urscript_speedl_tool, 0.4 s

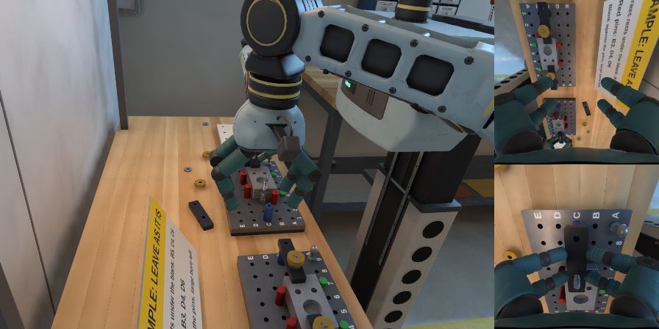R 52 459 817, 0 100 0, 98 0 19, 19, tips 19 -18 108, 19 18 108, -19 17 108, -19 -18 108. L 41 265 381, 0 100 0, -99 0 -17, 64, tips 19 40 124, 19 -39 124, -19 -40 124, -19 40 124. Base. Camera 516, 4 50 87, 100 -9 0

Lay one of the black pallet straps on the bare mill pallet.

speedl(in_tool([0.001, 0.001, 0.003, 0.00, 0.00, 0.00]), a=5) # right
rq_move(245) # right
set_thumb([0.000, 0.000, 0.000]) # right
set_index([0.000, 0.000, 0.000]) # right
set_middle([0.000, 0.000, 0.000]) # right
set_ring([0.000, 0.000, 0.000]) # right
speedl(in_tool([0.000, 0.000, 0.000, 0.00, 0.00, 0.00]), a=5) # left
rq_move(110) # left
set_thumb([0.000, 0.000, 0.000]) # left
set_index([0.000, 0.000, 0.000]) # left
set_middle([0.000, 0.000, 0.000]) # left
set_ring([0.000, 0.000, 0.000]) # left
set_base([0.000, 0.000, 0.000])
